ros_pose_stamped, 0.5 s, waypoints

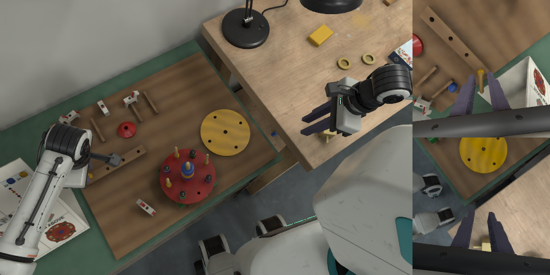R 368 -173 153, 13 23 -97, 87 -50 0, 28. L 430 439 91, 5 17 -98, -95 31 0, 26. Base. Camera 177 234 871, 31 -17 -94, -31 -95 7
right_pose: {position: {x: 0.3682, y: -0.1728, z: 0.1528}, orientation: {x: -0.858, y: -0.496, z: -0.113, w: 0.066}}
right_gripper: {position: 0.0284}
left_pose: {position: {x: 0.4298, y: 0.4387, z: 0.0908}, orientation: {x: -0.587, y: 0.805, z: 0.054, w: 0.070}}
left_gripper: {position: 0.0258}
base: {forward: 0.0000, left: 0.0000, turn_left: 0.000}

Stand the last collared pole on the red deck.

right_pose: {position: {x: 0.3683, y: -0.1728, z: 0.1527}, orientation: {x: -0.858, y: -0.496, z: -0.113, w: 0.066}}
left_pose: {position: {x: 0.4298, y: 0.4387, z: 0.0739}, orientation: {x: -0.587, y: 0.805, z: 0.050, w: 0.070}}
left_gripper: {position: 0.0000}
